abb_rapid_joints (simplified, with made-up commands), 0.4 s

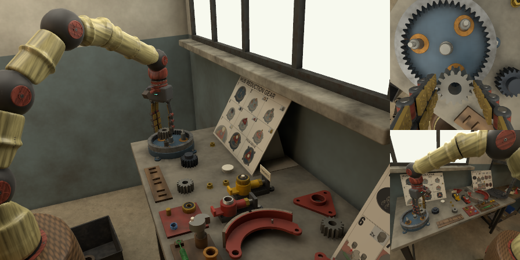R joints -19 31 15 72 1 62 -1, 688 228 926, -1 0 -100, 33 -94 -1, 57. Torso joints 122. Camera 21 -829 1432, 57 72 -39, 76 -64 -8
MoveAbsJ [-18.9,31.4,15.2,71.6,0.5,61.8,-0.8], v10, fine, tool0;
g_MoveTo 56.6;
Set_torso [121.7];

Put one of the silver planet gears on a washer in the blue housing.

MoveAbsJ [-18.9,32.0,15.1,71.1,0.1,62.4,0.0], v10, fine, tool0;
g_MoveTo 46.7;
